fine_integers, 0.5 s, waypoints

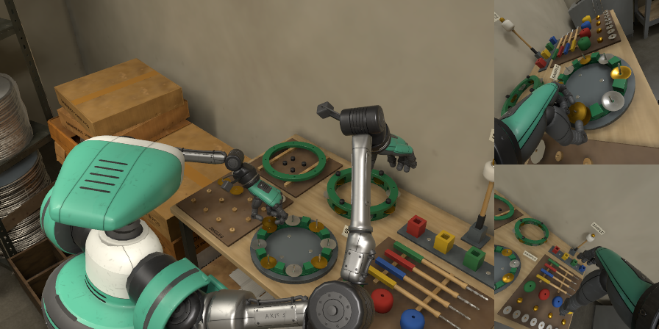R 536 -307 417, 0 0 -100, 100 0 0, 96, tips 15 -12 123, 21 106 124, 4 106 125, -13 107 122, -28 104 102. L 540 51 42, -8 -9 -99, -41 91 -5, 22, tips 16 -21 106, 16 -73 108, 6 -44 68, -9 -41 61, -21 -41 55. Base. Camera -223 -769 1107, 52 61 -60, 73 -68 -6
53563,-30656,41728,22206,22222,35,9600,1496,-1203,12307,2111,10564,12424,396,10632,12533,-1254,10668,12163,-2814,10436,10223,54004,5101,4206,6420,-29764,1056,2235,1633,-2091,10612,1641,-7293,10820,634,-4358,6830,-948,-4103,6117,-2147,-4050,5530,0,0,0

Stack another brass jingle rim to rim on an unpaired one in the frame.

53541,-30656,41737,22205,22220,35,9600,1492,-1200,12307,2113,10562,12425,393,10631,12533,-1256,10666,12164,-2815,10434,10224,53927,5174,2281,6412,-29790,1064,1913,1623,-2198,10549,1650,-7015,10742,632,-4354,6887,-953,-4110,6106,-2128,-4057,5529,0,1,0
